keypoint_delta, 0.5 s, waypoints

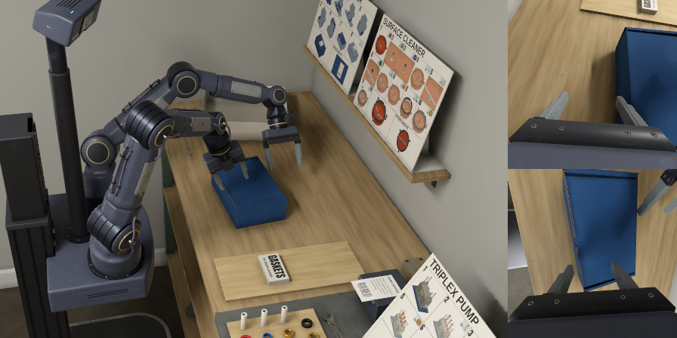R -22 1116 1655, 30 94 16, 90 -33 30, 71. L 144 1163 1824, 19 82 -54, -94 0 -33, 90. Base. Camera 2102, 2 54 84, 100 -4 0

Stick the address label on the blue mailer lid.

R535499365616456546523461499 L479455505535508523459508497 B500500500
